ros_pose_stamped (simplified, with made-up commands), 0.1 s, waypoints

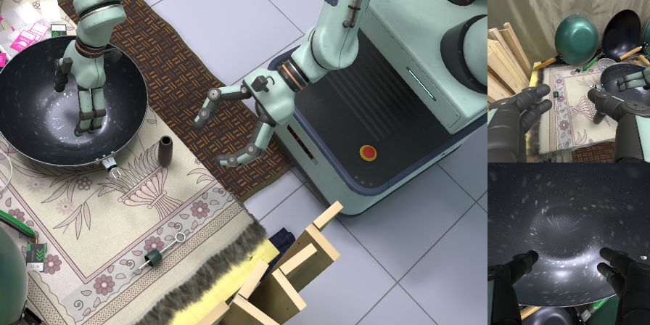R 793 -294 77, 36 6 -93, 4 100 8, 110, tips 0 -67 176, 15 65 178, -15 65 178. L 634 15 274, 84 0 -54, 0 -100 0, 66, tips 0 46 177, 15 -43 178, -15 -43 178. Camera 1000 367 1263, -35 -26 -90, -81 57 15
right_pose: {position: {x: 0.7934, y: -0.2939, z: 0.0765}, orientation: {x: 0.026, y: 0.982, z: 0.037, w: 0.181}}
right_gripper: {position: 0.1097}
right_thumb: {thumb_x: 0.0000, thumb_y: -0.0668, thumb_z: 0.1763}
right_index: {index_x: 0.0152, index_y: 0.0654, index_z: 0.1781}
right_middle: {middle_x: -0.0152, middle_y: 0.0654, middle_z: 0.1781}
left_pose: {position: {x: 0.6343, y: 0.0148, z: 0.2737}, orientation: {x: 0.877, y: 0.000, z: 0.481, w: 0.002}}
left_gripper: {position: 0.0660}
left_thumb: {thumb_x: 0.0000, thumb_y: 0.0459, thumb_z: 0.1765}
left_index: {index_x: 0.0152, index_y: -0.0426, index_z: 0.1781}
left_middle: {middle_x: -0.0152, middle_y: -0.0426, middle_z: 0.1781}

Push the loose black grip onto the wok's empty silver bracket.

right_pose: {position: {x: 0.7981, y: -0.2935, z: 0.0627}, orientation: {x: 0.027, y: 0.981, z: 0.040, w: 0.190}}
right_gripper: {position: 0.1099}
right_thumb: {thumb_x: 0.0000, thumb_y: -0.0671, thumb_z: 0.1763}
right_index: {index_x: 0.0152, index_y: 0.0654, index_z: 0.1776}
right_middle: {middle_x: -0.0152, middle_y: 0.0654, middle_z: 0.1776}
left_pose: {position: {x: 0.6233, y: -0.0154, z: 0.2180}, orientation: {x: 0.835, y: -0.001, z: 0.551, w: 0.003}}
left_gripper: {position: 0.0656}
left_thumb: {thumb_x: 0.0000, thumb_y: 0.0453, thumb_z: 0.1767}
left_index: {index_x: 0.0152, index_y: -0.0439, index_z: 0.1781}
left_middle: {middle_x: -0.0152, middle_y: -0.0439, middle_z: 0.1781}
